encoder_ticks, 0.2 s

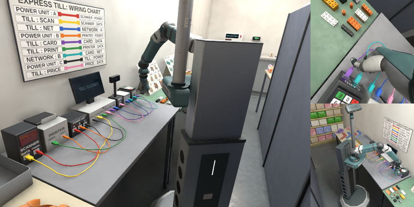R joints -24 64 74 42 152, 627 260 874, 37 48 -80, -49 -63 -60, 0, tips 54 53 113, 21 45 119, 6 37 71. Torso joints 752. Base. Camera -804 410 1343, 92 -18 -36, -17 -98 5
1770,2779,2889,2522,3777,0,54,53,113,21,45,119,6,37,71,752,0,0,2048

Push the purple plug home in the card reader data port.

1770,2783,2885,2521,3778,0,53,53,113,21,45,119,6,37,71,752,0,0,2048
